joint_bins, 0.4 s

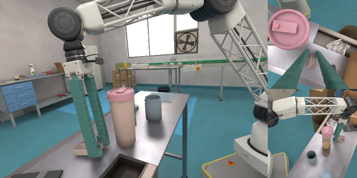R joints 3 36 67 4 81 26, 993 -17 34, -7 7 -99, 49 87 3, 37. Torso joints 148. Camera 964 439 348, -25 -93 -25, -96 28 -9

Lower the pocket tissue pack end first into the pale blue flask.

156 128 112 177 142 133 49 128
